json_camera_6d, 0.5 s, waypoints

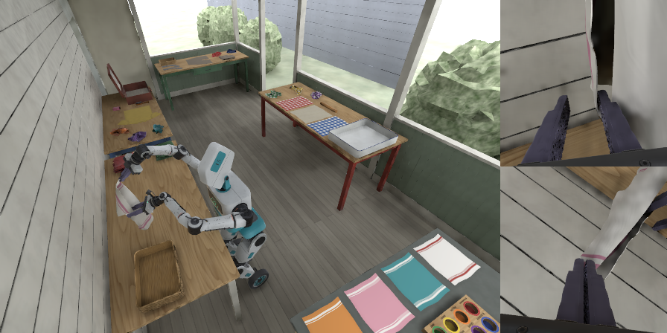R -785 77 1478, -66 65 37, 59 76 -28, 2. L -782 301 1573, -92 39 8, -20 -62 76, 38. Base. Camera 1506, -5 -77 -64
{"right": {"position": [-0.785, 0.077, 1.478], "rotation": [0.461, -0.035, 0.887, 0.588, 0.761, -0.275], "gripper": 0.002}, "left": {"position": [-0.782, 0.301, 1.573], "rotation": [-0.349, -0.680, -0.644, -0.199, -0.618, 0.761], "gripper": 0.038}, "base": [0.000, 0.000, 0.000]}

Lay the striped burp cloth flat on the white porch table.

{"right": {"position": [-0.785, 0.077, 1.478], "rotation": [0.461, -0.034, 0.887, 0.587, 0.761, -0.276], "gripper": 0.000}, "left": {"position": [-0.784, 0.298, 1.580], "rotation": [-0.349, -0.681, -0.644, -0.199, -0.618, 0.761], "gripper": 0.010}, "base": [0.000, 0.000, 0.000]}
